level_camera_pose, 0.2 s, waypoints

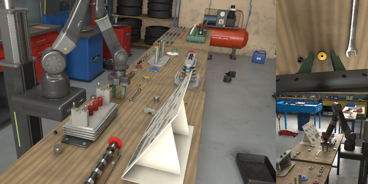R -74 567 1249, 0 100 0, 96 0 -28, 42. Base. Camera 1400, 2 40 92, 100 -5 0
R481642562500600500596500472042 B500500500

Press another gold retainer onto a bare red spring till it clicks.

R481642562500600500596500472002
